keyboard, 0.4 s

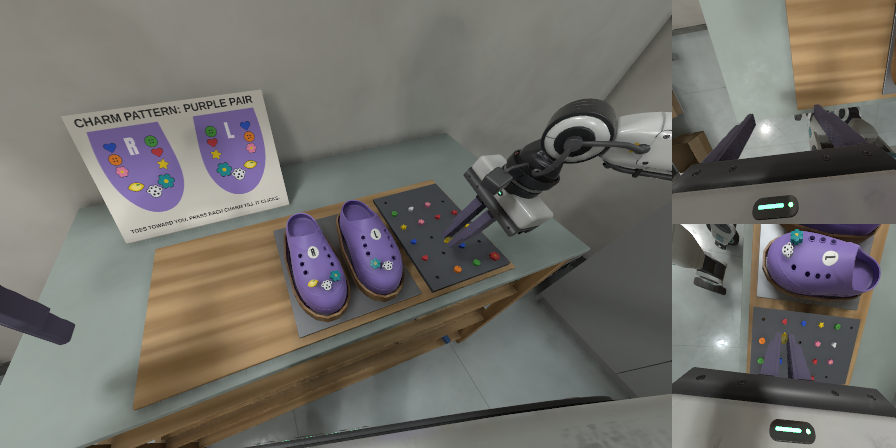R 241 406 314, -20 97 12, -30 -18 94, 12. L -390 312 77, 0 100 0, 94 0 34, 110. Base. Head -7 49. Camera 1334, 0 76 65, 100 0 0

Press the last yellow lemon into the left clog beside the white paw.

R> a79 r20 s36 i4 e1 j7 x2
